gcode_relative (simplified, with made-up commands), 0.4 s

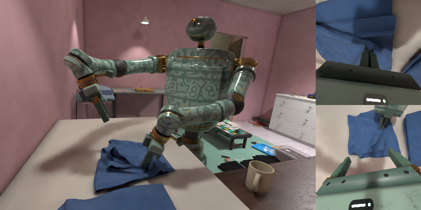R 575 -244 1038, -25 34 -91, 74 67 4, 110. L 549 -74 867, 5 -38 -92, 92 38 -10, 4. Base. Camera 1052 168 1227, -90 -37 -22, -39 92 7

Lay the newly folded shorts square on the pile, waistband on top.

T2 G91 G1 X-2.2 Y0.7 Z5.8 A0.0 B0.1 C0.5 S6.1
